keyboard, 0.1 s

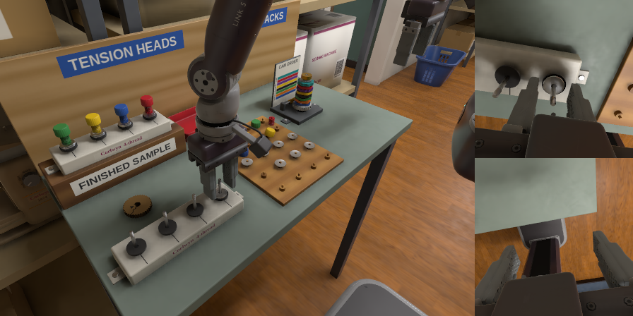R 422 243 717, 0 100 0, 74 0 67, 94. L -31 391 410, 0 100 0, 75 0 66, 38. Base. Camera 454, 0 62 78, 100 -1 0

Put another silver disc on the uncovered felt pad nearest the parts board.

L> d5 r15 w5 z3
